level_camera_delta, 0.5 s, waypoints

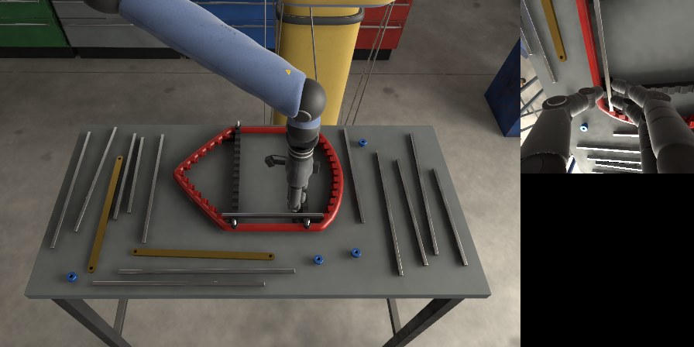R 107 932 585, 1 99 -13, 19 13 97, 12, tips 0 -18 177, 15 16 178, -15 16 178. Base. Camera 1881, 1 81 59, 100 -1 0

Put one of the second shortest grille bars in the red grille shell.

R698499507507567498501t500500500i500500500m500500500 B500500500
